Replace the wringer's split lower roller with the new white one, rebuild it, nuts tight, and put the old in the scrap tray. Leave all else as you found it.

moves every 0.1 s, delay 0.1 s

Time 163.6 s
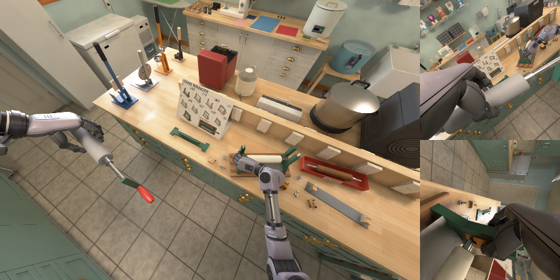C560 R545686329499557582400502498029t515525624i522568625m505569625r488564622l469563609e561653213 L405597305511599491435500424038t515480624i523428626m505427626r487427622l467429609e362585223 E500560

R499505501 Li500513497r498503499l499501500
Li500513497r498503499l499501500
Li500513497r498503499l499501500
Li500513497r498502500l499501500
Li500513497r498502500l499501500
R500501501t500511498i500494499m500497499r500498499 Li500513497r498502500l499501500
Rt500501500i500499500m500499500r500499500 Li500513497r498502500l499501500
Rt500499500i500501500m500501500r500501500l500501500 Li500513497r498503500l499501500
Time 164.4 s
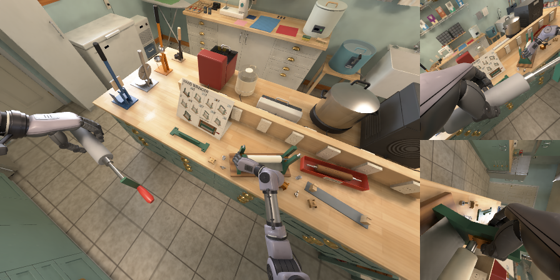C560 R545688330499557582400502498030t515524624i522569626m505569625r488564621l469563609e561653213 L405597305511599491435500424038t515480624i523428626m505427626r487427622l467429609e362585223 E500560

Li500513497r498503500l499501500
Rt500500499i500501500m500502500r500502500l500502500 Li500513497r498503499l499501500
Rt500499500i500501500r500503500l500502500 Li501513497r498503499l499501500
Rt500496500i500505500m500505500r499506500l499505500 Li501513497r498503499l499501500
Rt500492500i501507500m500507500r499511500l498510500 Li501513497r498502500l499501500
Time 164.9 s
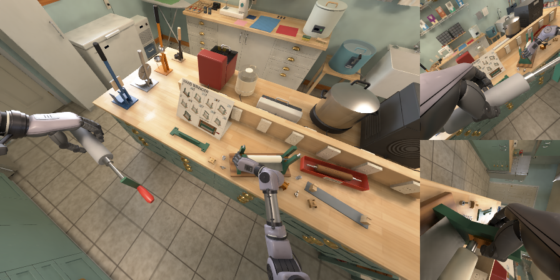C560 R545688330499557582400502498035t515521624i523571626m505571626r487567621l468566609e561653213 L405597305511599491435500424038t515480624i523428626m505427626r487427621l467429609e362585223 E500560

Rt500494500r499512500l498511500 Li501513497r498502500l499501500
Rt500497500r499508500l498509500 Li501513497r498502500l499501500
Rr500503500l499505500 Li501513497r498503500l499501500
Li501513497r498503499l499501500
R499497497 Li501513497r498503499l499501500
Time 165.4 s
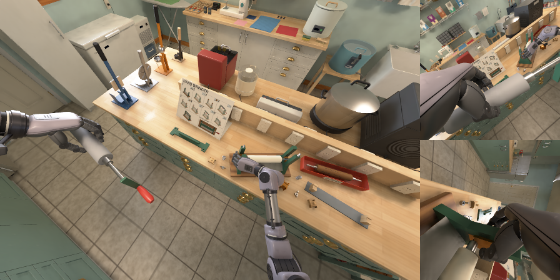C560 R545688330499557582400503498047t515516624i523577626m505577626r486578621l466578609e561653213 L405597305511599491435500424038t515480624i523428626m505427626r487427622l467429609e362585223 E500560

R499492492 Li501513497r498503499l499501500
R500486487 Li501513497r498502500l499501500
R500481484 Li501513497r498502500l499501500
R500477481 Li501513497r498502500l499501500
R500472477 Li501513497r498503500l499501500
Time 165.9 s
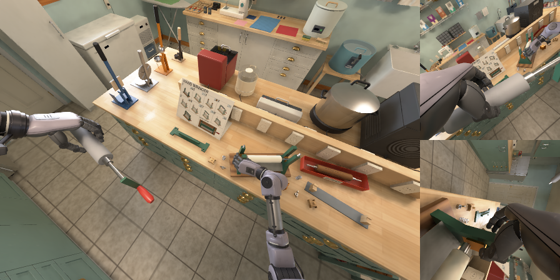C560 R545678321500557582400503498047t515516624i523577626m505577626r486578621l465578609e561653206 L405597305511599491435500424038t515480624i523428626m505427626r487427622l467429609e362585223 E500560

R506475476500502501500 Li501513497r498503500l499501500
R519487476500506501500 Li501513497r498503499l499501500
R531502480500510500500 Li501513497r498503499l499501500
R538515484501512500500 Li501513497r498503499l499501500
R541522488501513501500 Li501513497r498502500l499501500
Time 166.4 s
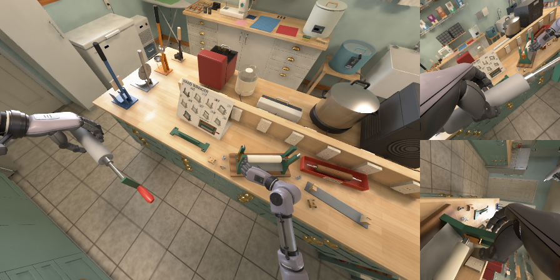C560 R557676311510557581401502510047t515516624i523577626m505578626r486578621l465578609e572650191 L405596305511599491435500424038t515480624i523428626m505427626r487427621l467429609e362585223 E500560

R543524488500514501500 Li501513497r498502500l499501500
R543524489500515500500 Li501513497r498502500l499501500
R543524489501514500500 Li501513497r498503500l499501500
R542524489501514500500 Li501513497r498503499l499501500
R543524488500514500500 Li501513497r498503499l499501500
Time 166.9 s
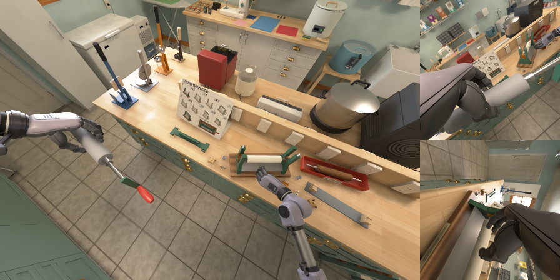C560 R581689305529557577406500535047t515516624i523577626m505578626r486578621l465578609e586644181 L405597305511599491435500424038t515480624i523428626m505427626r487427622l467429609e362585223 E500560

R542525488500515500500 Li501513497r498503499l499501500
R544525489500515500500 Li501513497r498502500l499501500
R542524490500514500500 Li501513497r498502500l499501500
R538521491501513499500 Li501513497r498502500l499501500
R532519491500511499500 Li501513498r498503500l499501500
